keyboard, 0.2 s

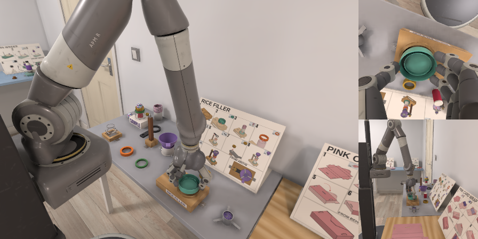R 56 573 536, 4 99 10, -90 -1 44, 78, tips 0 -52 176, 30 40 177, 0 49 178, -30 39 178. Camera 654, 2 49 87, 100 -3 0

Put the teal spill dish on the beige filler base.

> f10 x15
